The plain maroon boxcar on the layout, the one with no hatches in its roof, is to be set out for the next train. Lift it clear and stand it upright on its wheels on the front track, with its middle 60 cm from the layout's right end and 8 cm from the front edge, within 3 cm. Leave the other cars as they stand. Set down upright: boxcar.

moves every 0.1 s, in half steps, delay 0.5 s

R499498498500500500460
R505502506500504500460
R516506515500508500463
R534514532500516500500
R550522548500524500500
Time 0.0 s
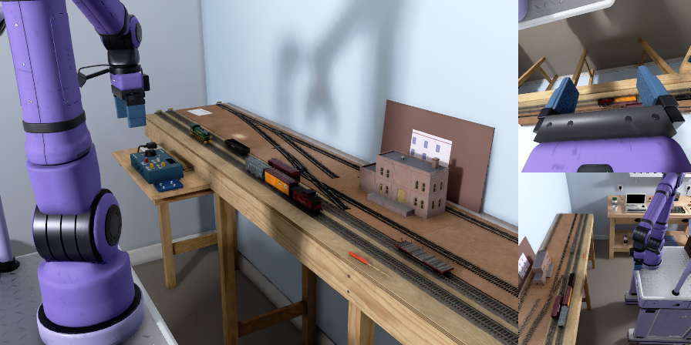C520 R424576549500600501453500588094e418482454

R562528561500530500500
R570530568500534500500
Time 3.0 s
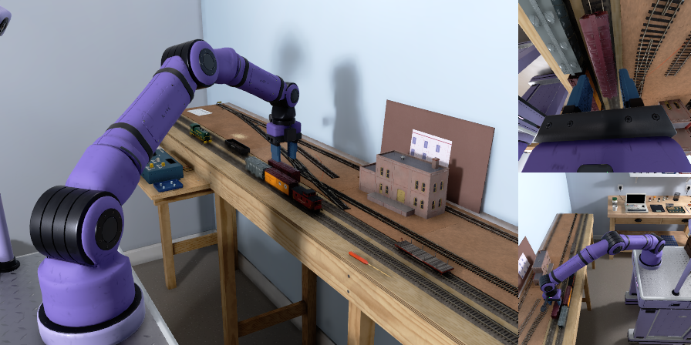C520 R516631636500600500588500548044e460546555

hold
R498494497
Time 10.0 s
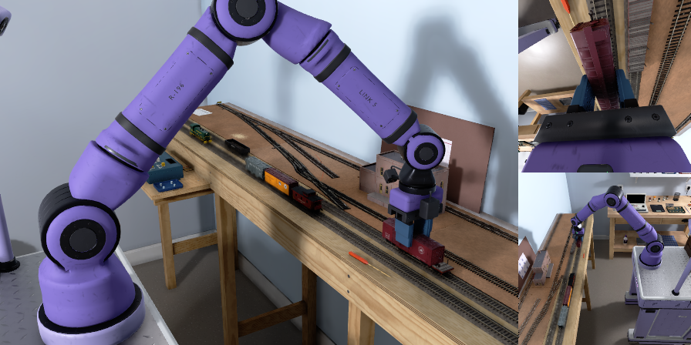C520 R577629488500600501588500547036e493513488

R499506498
hold
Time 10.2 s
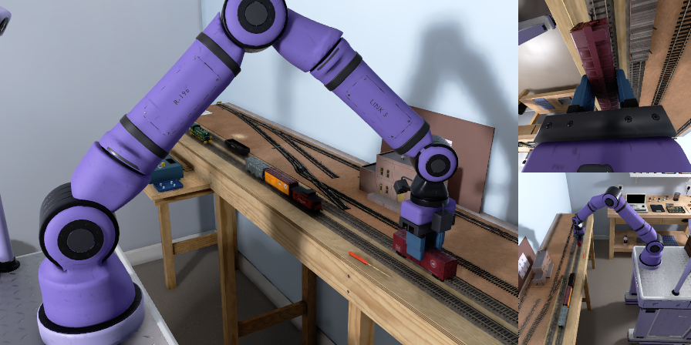C520 R581633481500600501588500547036e499517484

hold
hold
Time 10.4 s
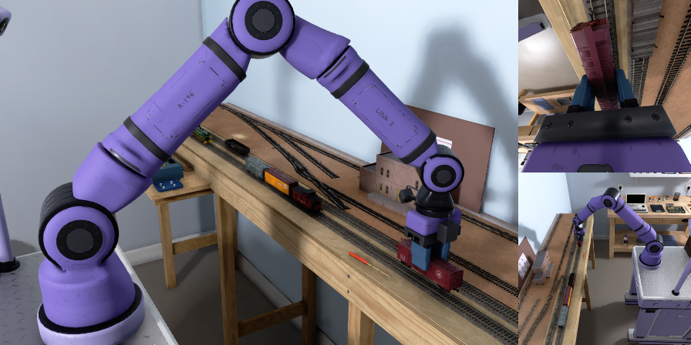C520 R582636479500600500589500547036e501519484

hold
hold
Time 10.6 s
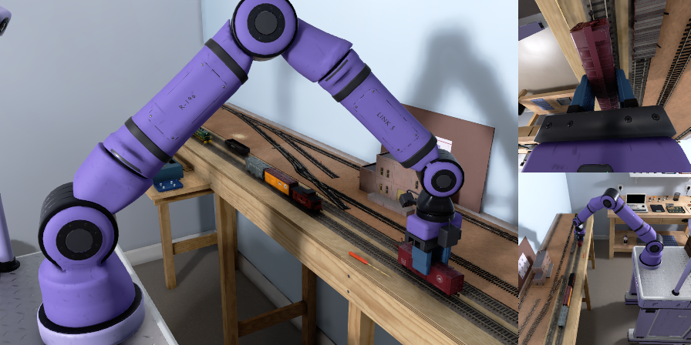C520 R582638479500600500589500547036e502520484

R495498504
hold
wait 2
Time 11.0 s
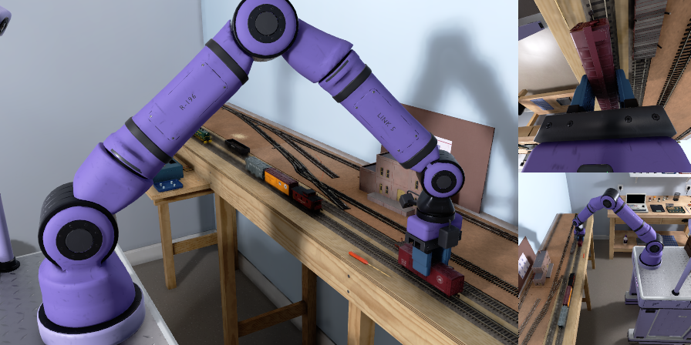C520 R582637479500600500589500547036e502520484

R501498502
R505500504
R505502504
